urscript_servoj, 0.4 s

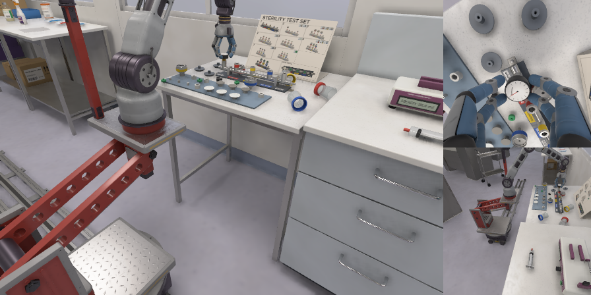R joints -5 31 89 0 60 29, 894 57 966, -1 0 -100, 91 -40 -1, 39, tips 19 -27 146, 18 28 147, -18 28 147, -18 -27 147. Torso joints 354. Base. Camera -240 -769 1316, 67 50 -55, 60 -80 0
servoj([-0.0950, 0.5495, 1.5575, 0.0015, 1.0487, 0.5111])
rq_move(176)
set_thumb([0.019, -0.027, 0.146])
set_index([0.018, 0.028, 0.147])
set_middle([-0.018, 0.028, 0.147])
set_ring([-0.018, -0.027, 0.147])
set_torso([0.354])
set_base([0.000, 0.000, 0.0000])

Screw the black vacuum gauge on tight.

servoj([-0.0965, 0.5478, 1.5589, -0.0025, 1.0426, -0.4948])
rq_move(177)
set_thumb([0.019, -0.028, 0.147])
set_middle([-0.018, 0.028, 0.146])
